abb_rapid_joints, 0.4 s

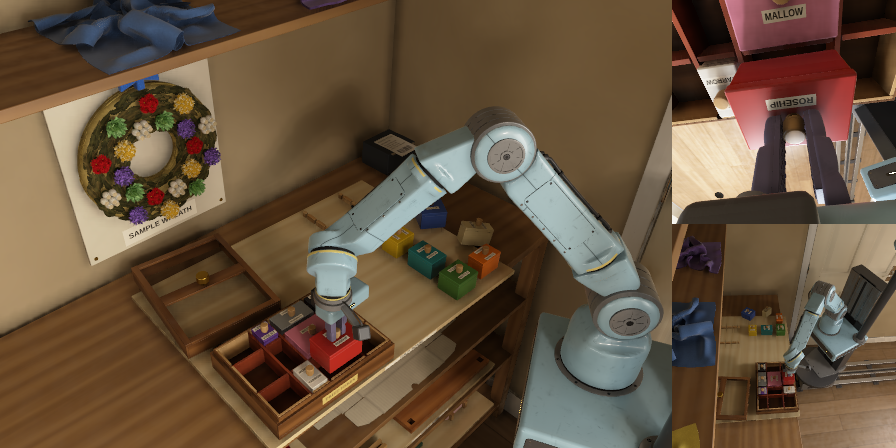R joints -13 36 14 98 -26 55 40, 547 201 140, 0 -1 -100, -39 -92 1, 14. Torso joints 531. Camera 243 956 1015, 29 -74 -60, -93 -37 0
MoveAbsJ [-13.2,36.4,13.5,98.3,-26.1,54.9,40.5], vmax, fine, tool0;
g_MoveTo 14.2;
Set_torso [531.0];

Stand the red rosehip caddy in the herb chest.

MoveAbsJ [-13.2,36.8,13.4,99.1,-25.7,53.2,41.2], vmax, fine, tool0;
g_MoveTo 0.4;
